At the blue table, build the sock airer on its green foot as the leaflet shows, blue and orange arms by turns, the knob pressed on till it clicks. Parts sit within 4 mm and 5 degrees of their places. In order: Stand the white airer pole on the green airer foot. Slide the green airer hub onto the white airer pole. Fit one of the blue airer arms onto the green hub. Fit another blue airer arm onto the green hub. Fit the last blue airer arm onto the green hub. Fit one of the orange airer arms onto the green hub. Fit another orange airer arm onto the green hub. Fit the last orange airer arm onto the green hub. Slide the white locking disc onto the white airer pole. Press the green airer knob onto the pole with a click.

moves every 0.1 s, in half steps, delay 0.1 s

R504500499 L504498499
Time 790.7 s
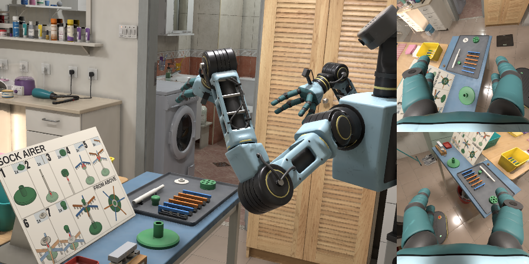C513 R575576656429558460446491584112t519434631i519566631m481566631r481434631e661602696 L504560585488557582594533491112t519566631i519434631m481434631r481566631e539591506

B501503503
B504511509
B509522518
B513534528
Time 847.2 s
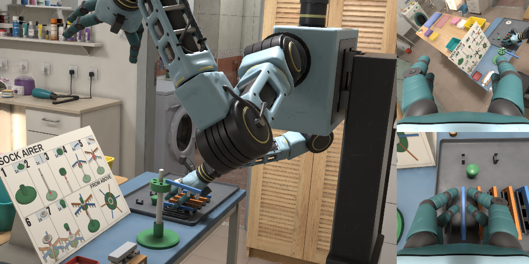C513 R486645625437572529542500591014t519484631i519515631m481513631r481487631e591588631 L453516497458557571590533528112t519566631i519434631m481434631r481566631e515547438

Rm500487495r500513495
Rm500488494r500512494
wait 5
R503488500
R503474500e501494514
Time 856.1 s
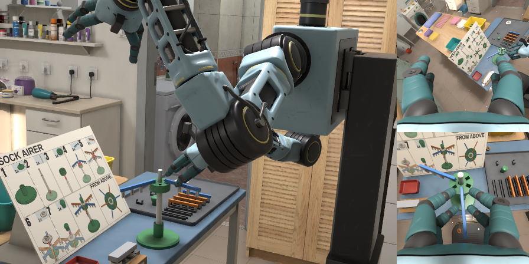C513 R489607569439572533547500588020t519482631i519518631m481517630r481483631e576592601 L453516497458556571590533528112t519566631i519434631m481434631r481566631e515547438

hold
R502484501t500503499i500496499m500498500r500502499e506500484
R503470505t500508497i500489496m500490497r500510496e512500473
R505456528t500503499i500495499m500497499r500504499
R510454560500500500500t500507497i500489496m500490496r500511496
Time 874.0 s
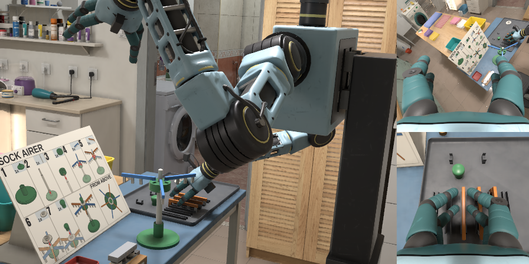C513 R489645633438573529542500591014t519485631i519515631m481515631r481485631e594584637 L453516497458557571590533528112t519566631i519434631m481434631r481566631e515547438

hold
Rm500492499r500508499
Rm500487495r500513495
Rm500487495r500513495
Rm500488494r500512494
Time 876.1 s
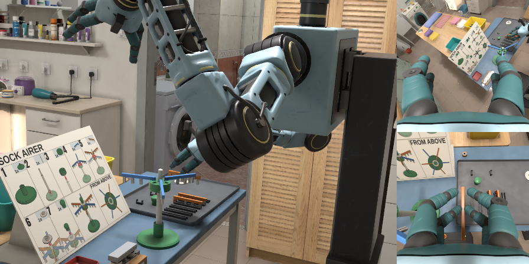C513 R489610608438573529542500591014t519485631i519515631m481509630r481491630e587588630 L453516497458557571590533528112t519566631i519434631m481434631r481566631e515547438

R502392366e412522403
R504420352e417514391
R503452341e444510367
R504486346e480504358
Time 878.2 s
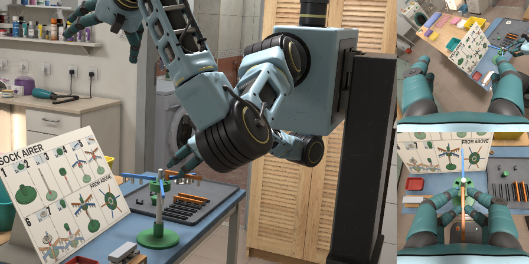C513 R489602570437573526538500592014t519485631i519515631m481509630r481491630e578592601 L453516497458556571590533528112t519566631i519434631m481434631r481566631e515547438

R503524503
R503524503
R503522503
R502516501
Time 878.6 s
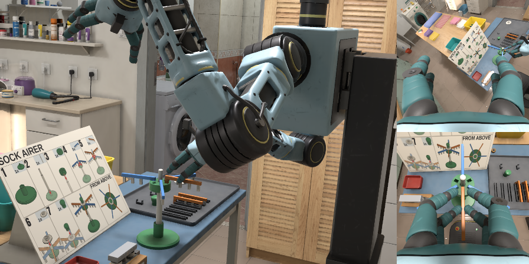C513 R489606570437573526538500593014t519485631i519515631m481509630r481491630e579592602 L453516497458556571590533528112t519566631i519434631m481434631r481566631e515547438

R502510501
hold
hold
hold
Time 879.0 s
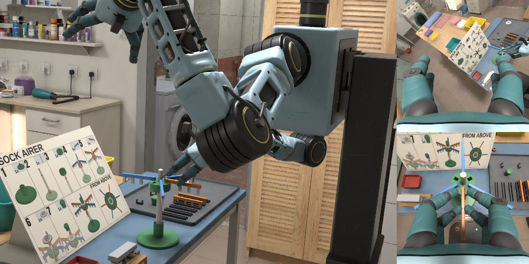C513 R489607570437573526538500593014t519485631i519515631m481509630r481491630e580592602 L453516497458556571590533528112t519566631i519434631m481434631r481566631e515547438

hold
Rm500494497r500506497
Rm500499500r500501500
Rt500498500i500502500m500502500r500498500
Rt500497500i500504500m500503500r500496500
Ri500503500
Rm500502500r500498500
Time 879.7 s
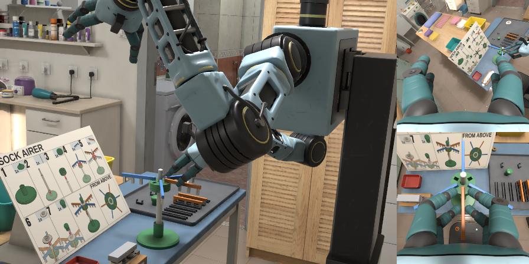C513 R489607570437573526538500593019t519482631i519518631m481512630r481488630e580592602 L453516497458556571590533528112t519566631i519434631m481434631r481566631e515547438

Rm500504501r500496501
Rm500505501r500496501
Rr500496501
Rr500497501
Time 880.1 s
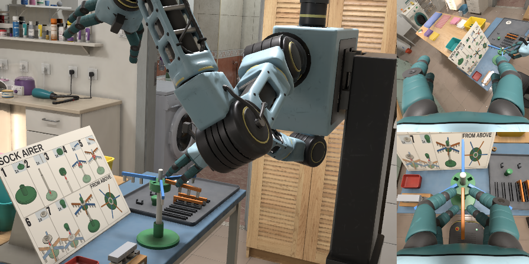C513 R489607570437573526538500593020t519482631i519518631m481516631r481484631e580592602 L453516497458556571590533528112t519566631i519434631m481434631r481566631e515547438

hold
Rm500501500
Rr500499500
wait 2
R504484501t500503499i500496499m500497499r500504499
R503468505t500508497i500489496m500489496r500512496
R504452529t500503499i500495499m500496499r500504499e491500511
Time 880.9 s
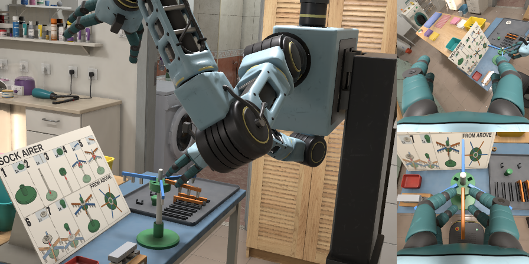C513 R489606570437573526538500593017t519483631i519517631m481517630r481484631e579592602 L453516497458556571590533528112t519566631i519434631m481434631r481566631e515547438

R504448561t500507498i500489496m500489496r500511496e497500529
R506462604500502500500t500499501i500500501m500500501r500500501e513502556
R508484640500504500500t500504499i500493498m500493498r500507498e532500577
R510512660500506500500t500496502i500507503m500507503r500493503e551496592
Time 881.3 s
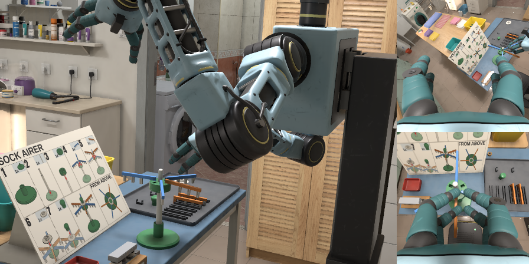C513 R490600580437574525538500593004t519488629i519509629m481509628r481492629e581592608 L453516497458556571590533528112t519566631i519434631m481434631r481566631e515547438

R510536665e561488598 L503498503
R508564658500504500500e568480596
R507586650e570474590
R507604644e567470582
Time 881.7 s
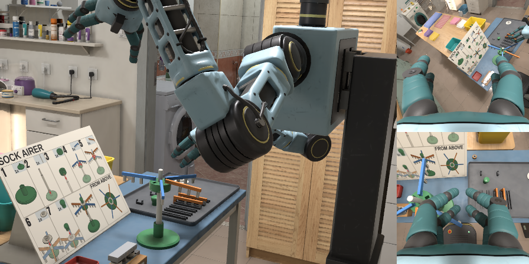C513 R490606604438574526540501592013t519485631i519514631m481514631r481486631e591590623 L453516497458556571590533527112t519566631i519434631m481434631r481566631e515547438

R508612640500502500500e559466573
R510612634500504500500e547468563
R510608626e533470551
R509594607
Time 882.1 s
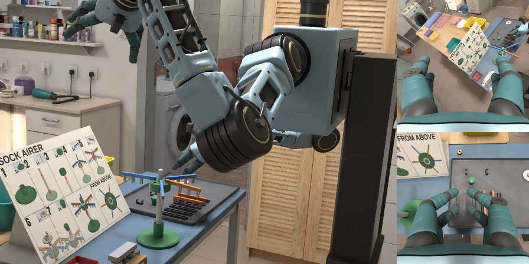C513 R491623625438574527541500591014t519485631i519515631m481515631r481485631e599585634 L453516497458556571590533528112t519566631i519434631m481434631r481566631e515547438

R509578589
R509558565
R505540544
R505522525
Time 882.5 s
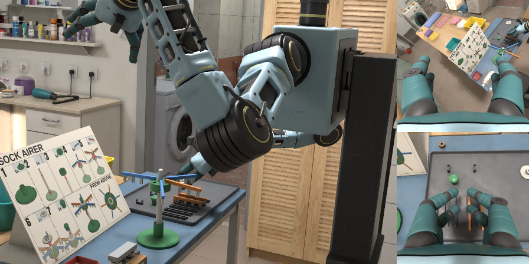C513 R492634639439574528541501591014t519485631i519515631m481515631r481485631e600583637 L453516497458557571590533528112t519566631i519434631m481434631r481566631e515547438

hold
hold
hold
hold
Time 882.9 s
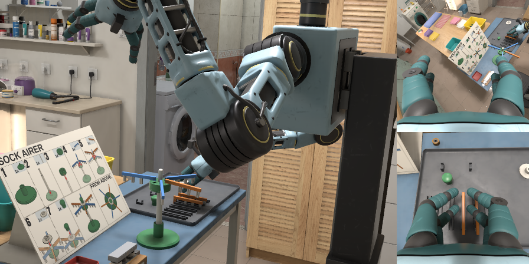C513 R492636641439574528542500591014t519485631i519515631m481515631r481485631e600583638 L453516497458557571590533528112t519566631i519434631m481434631r481566631e515547438

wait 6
R503510500
R504522498500502500500
R504532498
R504536498
R504534498
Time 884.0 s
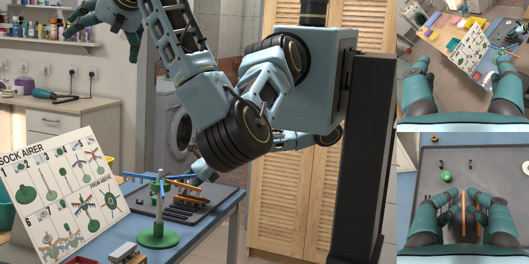C513 R492640641439574528542500591014t519485631i519515631m481515631r481485631e600584636 L453516497458557571590533528112t519566631i519434631m481434631r481566631e515547438

R504530498
R504522501e494502498
R503516500e494502500
hold
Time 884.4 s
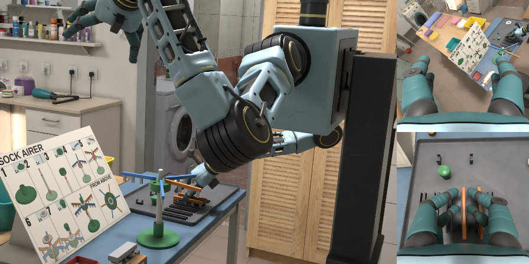C513 R492644641439574528542500591014t519485631i519515631m481515631r481485631e599584635 L453516497458557571590533528112t519566631i519434631m481434631r481566631e515547438

hold
hold
hold
Rm500487495r500513495
hold
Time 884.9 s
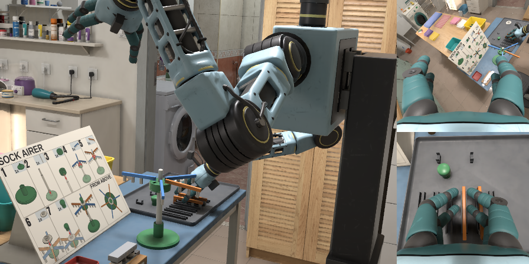C513 R492645641439574528542500591014t519485631i519515631m481513630r481487631e599584635 L453516497458557571590533528112t519566631i519434631m481434631r481566631e515547438

Rm500488495r500512495
Rm500488494r500512494
hold
hold
hold
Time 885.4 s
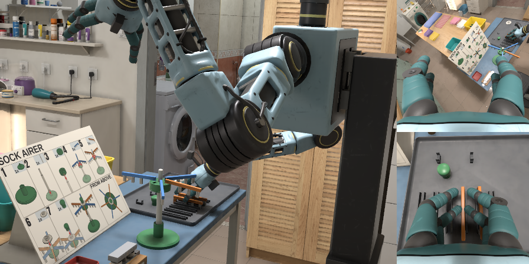C513 R492645641439574528542500591014t519485631i519515631m481509629r481491629e599584635 L453516497458557571590533528112t519566631i519434631m481434631r481566631e515547438

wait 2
R502488501
R503474500
R500450494500490500500
R497428485500476500500
R488408461500444500500e502448585
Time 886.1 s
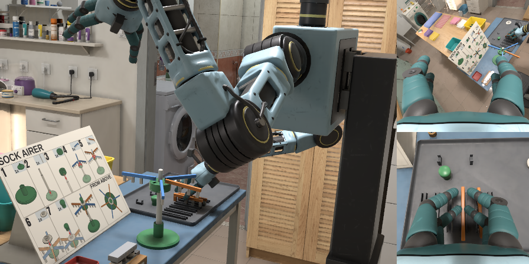C513 R492641640439574527541500591014t519485631i519515631m481509629r481491629e600583638 L453516497458556571590533528112t519566631i519434631m481434631r481566631e515547438

R480396436500412500500e486420616
R474390416500384500500
R473386404498368499500
R470384402498362499500
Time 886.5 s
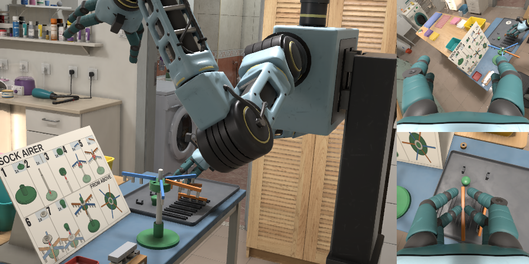C513 R488625630433574499497499600014t519485631i519515631m481509629r481491629e596571655 L453516497458556571590533528112t519566631i519434631m481434631r481566631e515547438

R467382402498360499500
R464380400497358500500
R462380393496354502500
R458396382493352502500
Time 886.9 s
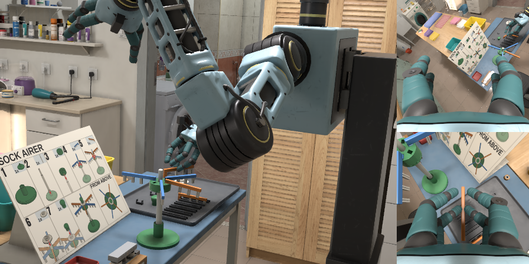C513 R483609614452576456432499573014t519485631i519515631m481509629r481491629e579562663 L453516497458557571590533528112t519566631i519434631m481434631r481566631e515547438

R456418375494356500500
R460454380494372500500
R467484396497396500500
R481506429499432502500
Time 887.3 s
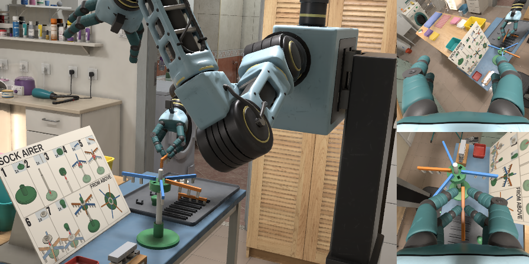C513 R477598595494574433400501509014t519485631i519515631m481509629r481491629e551561653 L453516497458557571590533528112t519566631i519434631m481434631r481566631e515547438

R492516462
R502514486
hold
hold
